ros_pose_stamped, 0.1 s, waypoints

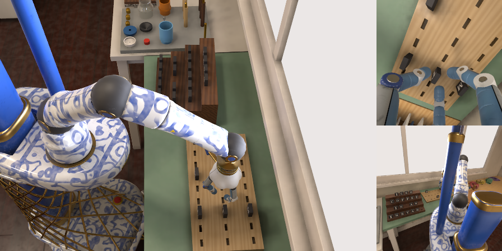R 565 21 114, -2 1 -100, 93 37 -1, 30, tips 0 -23 147, 19 11 147, -19 11 146. Base. Camera 638 -535 1218, -19 55 -81, 94 33 1
pose: {position: {x: 0.5646, y: 0.0212, z: 0.1137}, orientation: {x: -0.562, y: -0.827, z: 0.000, w: 0.009}}
gripper: {position: 0.0296}
thumb: {thumb_x: 0.0000, thumb_y: -0.0234, thumb_z: 0.1469}
index: {index_x: 0.0193, index_y: 0.0113, index_z: 0.1465}
middle: {middle_x: -0.0195, middle_y: 0.0113, middle_z: 0.1464}
base: {forward: 0.0000, left: 0.0000, turn_left: 0.000}

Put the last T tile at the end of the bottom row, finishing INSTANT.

pose: {position: {x: 0.5923, y: -0.0053, z: 0.0878}, orientation: {x: -0.562, y: -0.827, z: 0.005, w: 0.005}}
gripper: {position: 0.0295}
thumb: {thumb_x: 0.0000, thumb_y: -0.0240, thumb_z: 0.1470}
index: {index_x: 0.0192, index_y: 0.0114, index_z: 0.1466}
middle: {middle_x: -0.0192, middle_y: 0.0113, middle_z: 0.1468}
base: {forward: 0.0002, left: -0.0002, turn_left: 0.000}
